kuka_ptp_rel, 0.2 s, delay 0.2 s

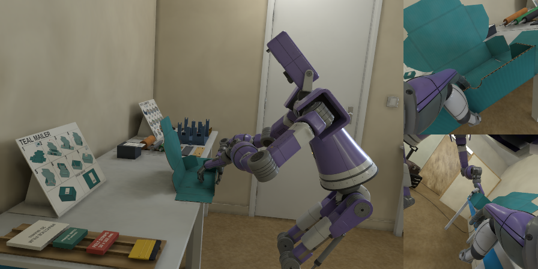R joints 58 38 -13 45 105 -96 -112, 475 -303 743, 9 49 -87, 4 87 49, 65, tips 15 7 124, 21 87 126, 4 87 125, -13 87 121. L joints 76 34 -75 114 14 -75 79, 499 30 794, 10 -14 -99, -99 2 -10, 59, tips 15 -12 124, 21 -83 125, 4 -89 124, -12 -83 121. Torso joints 395. Base. Camera 348 1611 1314, 13 -97 -19, -99 -14 6

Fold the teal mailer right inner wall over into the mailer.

R: PTP_REL {A1 3.79, A2 -0.78, A3 -1.32, A4 2.17, A5 -1.63, A6 -1.25, A7 1.53}
R: GRIP(65.7)
L: PTP_REL {A1 -0.10, A2 0.05, A3 -0.02, A4 0.03, A5 -0.10, A6 0.05, A7 0.04}
L: GRIP(42.1)
L: SET_thumb({thumb_x -0.2, thumb_y 1.3, thumb_z 0.0})
